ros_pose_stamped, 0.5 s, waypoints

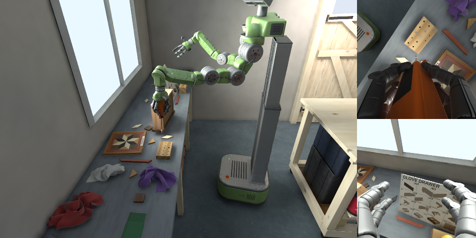R 703 -297 1261, 77 36 -52, 43 -90 1, 100, tips 18 -58 147, 18 58 147, -18 58 146, -18 -58 147. L 593 474 1083, 5 4 -100, 68 73 6, 16, tips 19 16 145, 18 -17 145, -18 -19 146, -18 19 145. Base. Camera 148 1569 1729, 25 -82 -51, -96 -26 -5
right_pose: {position: {x: 0.7030, y: -0.2972, z: 1.2615}, orientation: {x: -0.851, y: -0.194, z: -0.477, w: 0.104}}
right_gripper: {position: 0.0999}
right_thumb: {thumb_x: 0.0183, thumb_y: -0.0578, thumb_z: 0.1466}
right_index: {index_x: 0.0184, index_y: 0.0581, index_z: 0.1469}
right_middle: {middle_x: -0.0184, middle_y: 0.0579, middle_z: 0.1464}
right_ring: {ring_x: -0.0184, ring_y: -0.0578, ring_z: 0.1466}
left_pose: {position: {x: 0.5930, y: 0.4744, z: 1.0830}, orientation: {x: 0.369, y: 0.929, z: 0.027, w: 0.016}}
left_gripper: {position: 0.0165}
left_thumb: {thumb_x: 0.0189, thumb_y: 0.0156, thumb_z: 0.1447}
left_index: {index_x: 0.0184, index_y: -0.0168, index_z: 0.1450}
left_middle: {middle_x: -0.0184, middle_y: -0.0192, middle_z: 0.1456}
left_ring: {ring_x: -0.0184, ring_y: 0.0185, ring_z: 0.1453}
base: {forward: 0.0000, left: 0.0000, turn_left: 0.000}

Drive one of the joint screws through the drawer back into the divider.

right_pose: {position: {x: 0.7029, y: -0.2980, z: 1.2613}, orientation: {x: -0.851, y: -0.193, z: -0.477, w: 0.105}}
right_gripper: {position: 0.1005}
right_thumb: {thumb_x: 0.0183, thumb_y: -0.0579, thumb_z: 0.1465}
right_index: {index_x: 0.0184, index_y: 0.0582, index_z: 0.1468}
right_middle: {middle_x: -0.0184, middle_y: 0.0580, middle_z: 0.1467}
right_ring: {ring_x: -0.0184, ring_y: -0.0575, ring_z: 0.1469}
left_pose: {position: {x: 0.6959, y: 0.3715, z: 1.1928}, orientation: {x: 0.501, y: 0.857, z: 0.092, w: 0.079}}
left_gripper: {position: 0.0016}
left_thumb: {thumb_x: 0.0177, thumb_y: -0.0123, thumb_z: 0.1296}
left_index: {index_x: 0.0214, index_y: 0.0282, index_z: 0.1110}
left_middle: {middle_x: -0.0164, middle_y: 0.0288, middle_z: 0.1086}
left_ring: {ring_x: -0.0164, ring_y: -0.0295, ring_z: 0.1083}
base: {forward: -0.0001, left: 0.0001, turn_left: 0.000}
